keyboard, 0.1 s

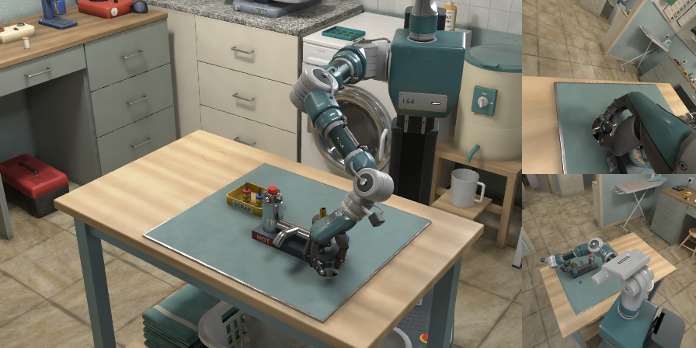R 140 951 1342, 1 100 0, -99 1 -12, 26, tips 15 25 124, 23 66 125, 7 66 125, -10 41 57, -22 41 52. Base. Camera 1001, -1 47 88, 100 1 0

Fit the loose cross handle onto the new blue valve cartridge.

> r21 w4 x15
